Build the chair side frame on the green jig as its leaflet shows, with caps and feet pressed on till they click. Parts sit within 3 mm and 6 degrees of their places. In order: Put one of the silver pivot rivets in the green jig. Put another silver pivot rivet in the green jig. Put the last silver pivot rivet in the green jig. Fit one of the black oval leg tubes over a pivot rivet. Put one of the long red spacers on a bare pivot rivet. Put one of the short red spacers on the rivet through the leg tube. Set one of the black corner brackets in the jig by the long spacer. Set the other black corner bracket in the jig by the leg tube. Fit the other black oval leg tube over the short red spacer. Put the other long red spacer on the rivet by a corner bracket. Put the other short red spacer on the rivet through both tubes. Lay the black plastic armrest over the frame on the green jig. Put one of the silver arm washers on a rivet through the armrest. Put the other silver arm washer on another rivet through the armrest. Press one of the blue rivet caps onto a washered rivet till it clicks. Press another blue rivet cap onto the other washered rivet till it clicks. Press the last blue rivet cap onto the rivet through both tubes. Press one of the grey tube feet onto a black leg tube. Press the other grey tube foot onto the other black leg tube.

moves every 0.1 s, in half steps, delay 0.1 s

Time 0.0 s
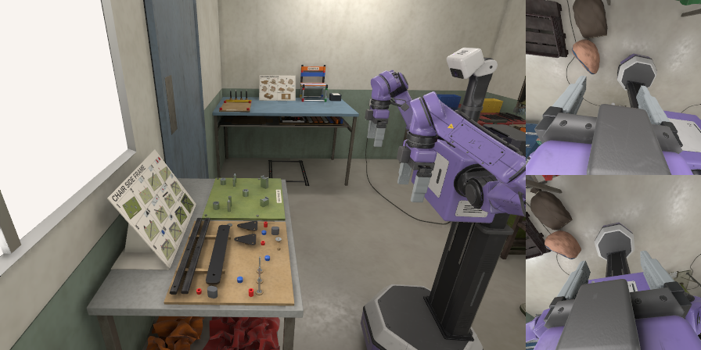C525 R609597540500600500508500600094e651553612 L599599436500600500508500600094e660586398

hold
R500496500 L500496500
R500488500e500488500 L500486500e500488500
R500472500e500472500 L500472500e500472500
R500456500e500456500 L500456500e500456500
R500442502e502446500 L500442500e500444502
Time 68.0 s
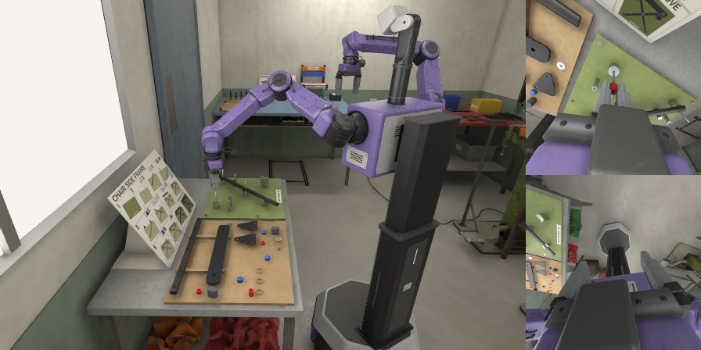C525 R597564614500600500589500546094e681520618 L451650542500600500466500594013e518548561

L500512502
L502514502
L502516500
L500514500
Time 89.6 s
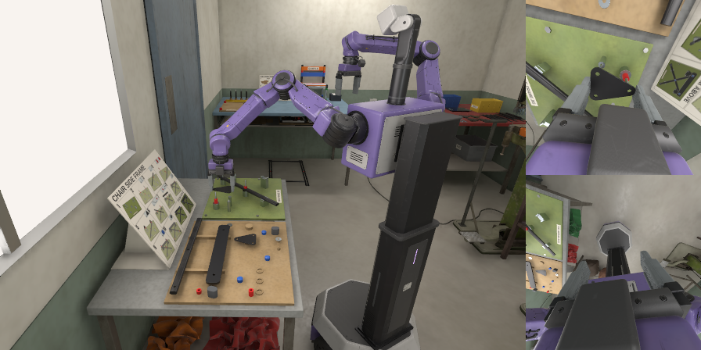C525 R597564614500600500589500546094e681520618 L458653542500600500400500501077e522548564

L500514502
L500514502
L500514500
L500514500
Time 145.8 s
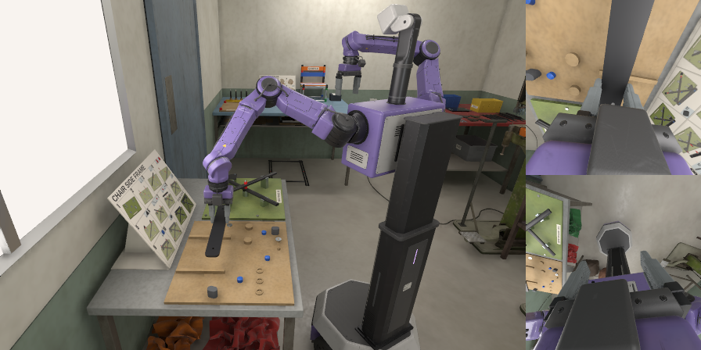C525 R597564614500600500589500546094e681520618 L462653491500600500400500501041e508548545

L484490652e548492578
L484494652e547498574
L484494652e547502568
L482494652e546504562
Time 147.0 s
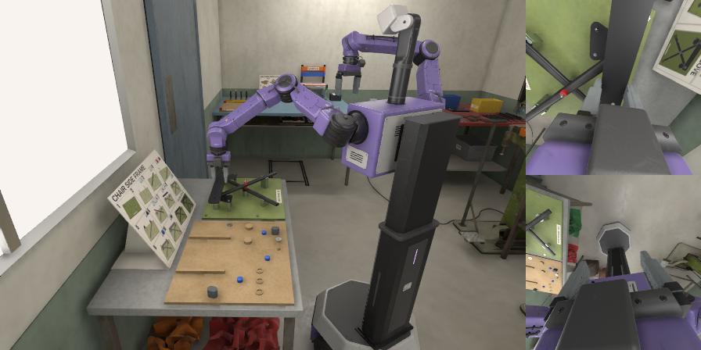C525 R597564615500600500589500546094e681520618 L454649563500600500400500501041e526553572

L489502603
L493504574
L494506552
L497506531
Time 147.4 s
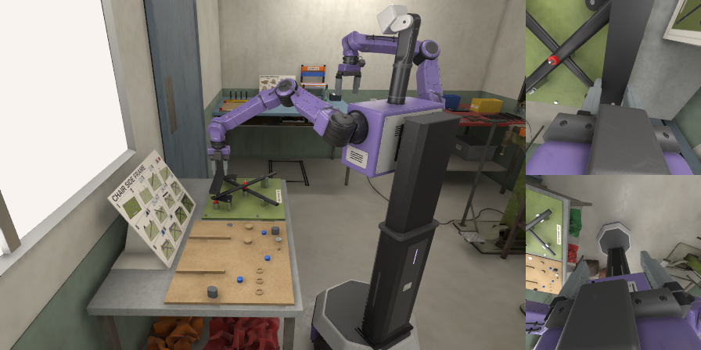C525 R597564615500600500589500546094e681520618 L452650579500600500400500501041e527557574

L498504516
hold
hold
L500500500
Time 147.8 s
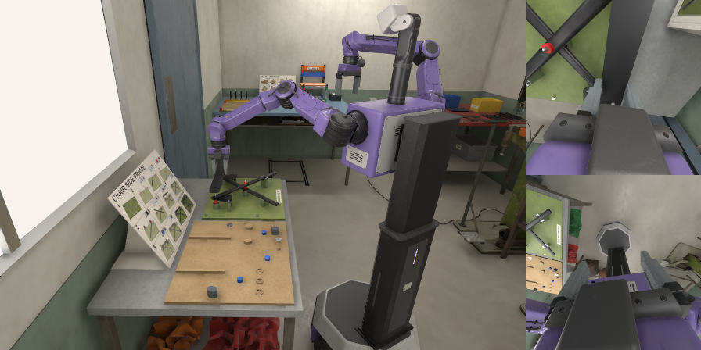C525 R597564615500600500589500546094e681520618 L451651582500600500400500501041e526558574

hold
L500500500
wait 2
L500500500
L500504502
L500510502
L500512502
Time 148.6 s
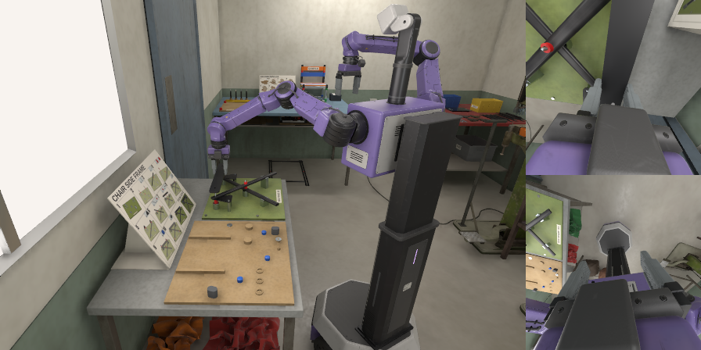C525 R597564614500600500589500546094e681520618 L451652582500600500400500501041e526559574

L500514500
L500512500
L502512500
L502512500
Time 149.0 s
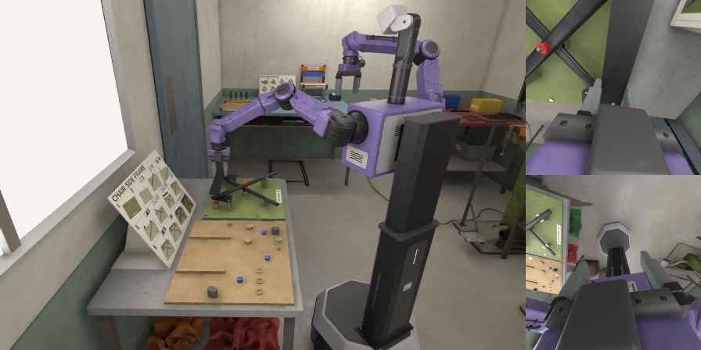C525 R597564615500600500589500546094e681520618 L451654582500600500400500501041e526560574

L502514500
L500514500
L500514500
L500514500
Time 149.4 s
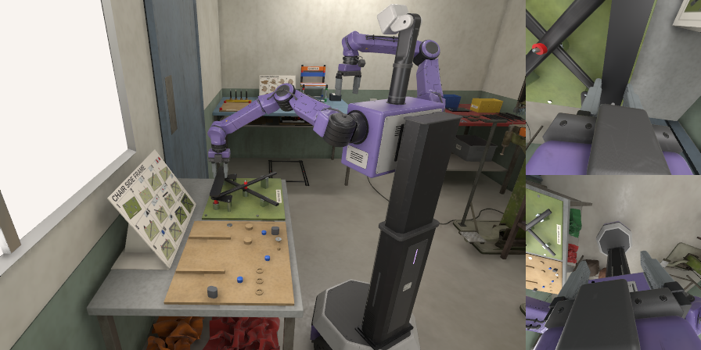C525 R597564615500600500589500546094e681520618 L451656582500600500400500501041e525561574

L500512498
L500512500
L500510500
L500510500
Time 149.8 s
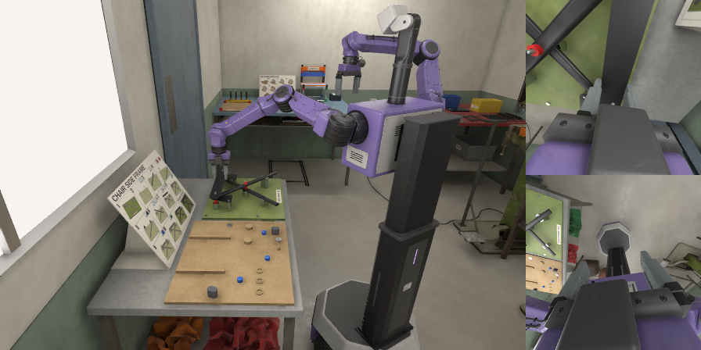C525 R597564615500600500589500546094e681520618 L451658582500600500400500501041e524563574

hold
hold
L502502500
hold
hold
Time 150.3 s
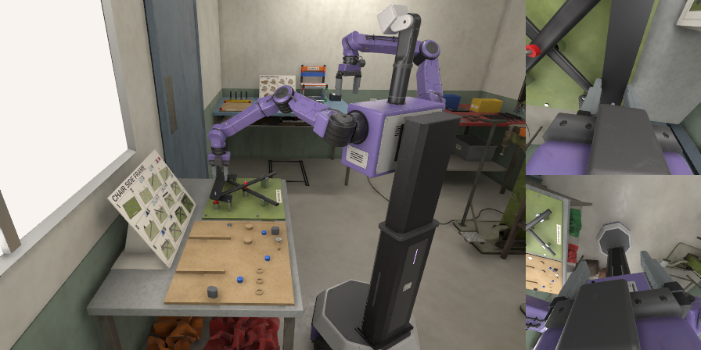C525 R597564614500600500589500546094e681520618 L451659582500600500400500501041e524563574

L500502500500500500513
L500502500
hold
hold
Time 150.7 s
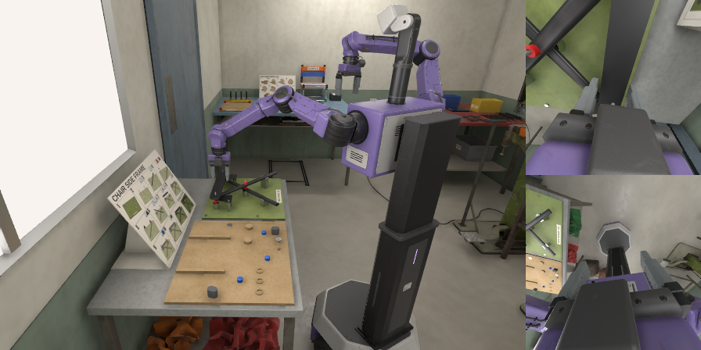C525 R597564615500600500589500546094e681520618 L451659582500600500400500501054e524563574

L502496500
L502486498
L501472494500506500500
L506464471500518500500e510470499
L512460444500532500477e511458494
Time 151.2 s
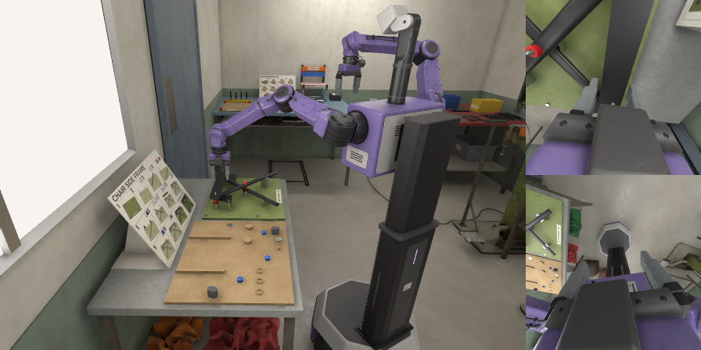C525 R597564615500600500589500546094e681520618 L451657582500600500400500503054e525561574

L520468418500542500500e511454490
L522476406500546500500e506452485
L525486399500548498500e501458482
L523492397500548498500
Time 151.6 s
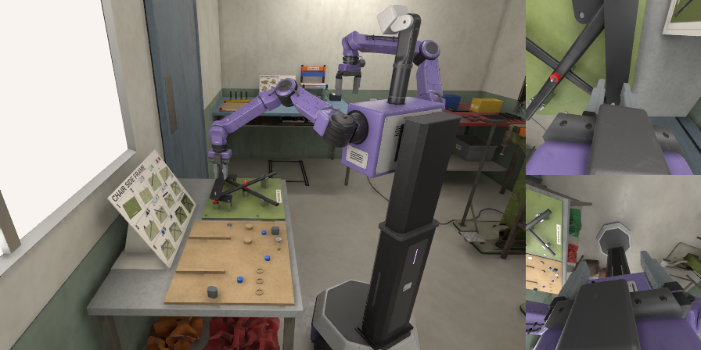C525 R597564614500600500589500546094e681520618 L454652570499600500403499524031e527553572

L525498395500550498500
L525498395500550500500
L525498395498550500500e488470472
L525498397498550500500e486474472
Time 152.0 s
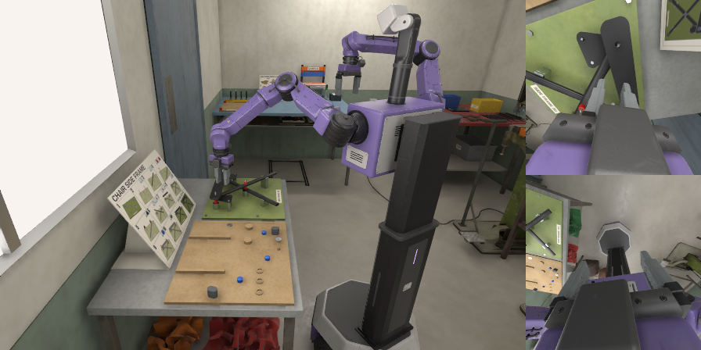C525 R597564615500600500589500546094e681520618 L458651554500600501413500549031e525547567

L525498397498550500500e483476468
L525500397500550500500e480476463
L525500395500550500500e478478459
L525502395500550500500
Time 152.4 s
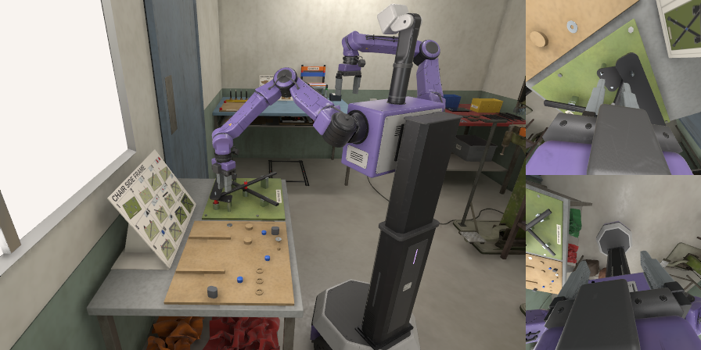C525 R597564615500600500589500546094e681520618 L462651537500600500429499571031e522543562

L523508397498550500500
L523520399498548500500
L523536408498548500500
L520552416500548500500
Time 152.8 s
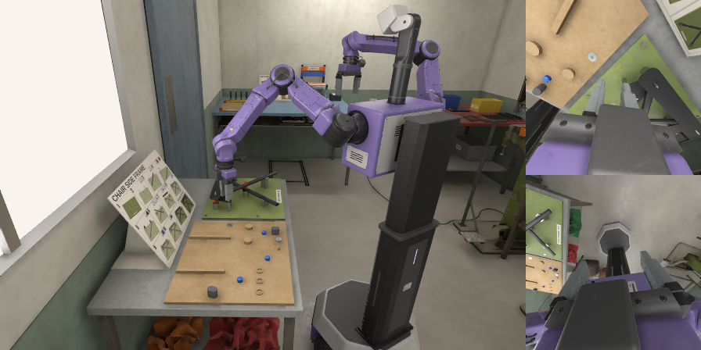C525 R597564614500600500589500546094e681520618 L466653521500600500451500587031e517541554

L517564435500546498500e454524452
L511570454500542498500e456536462
L506562473498534500500
L502548488498524502500
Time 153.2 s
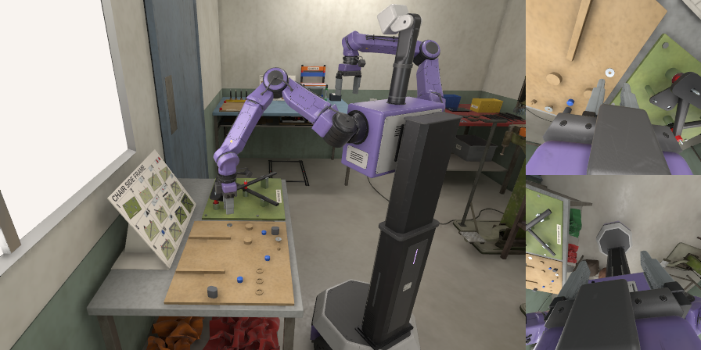C525 R597564614500600500589500546094e681520618 L468663511501600501474500596031e510546547

L501532496498516502500
L502518498500510500500
hold
hold
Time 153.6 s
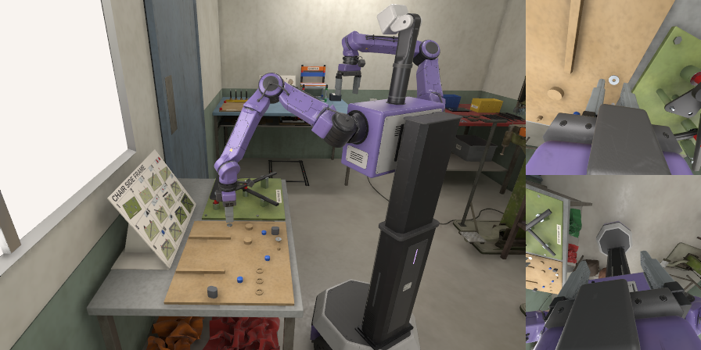C525 R597564615500600500589500546094e681520618 L468668510500600500483500599031e508548545

L500502500
hold
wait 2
L500510502
L501522504
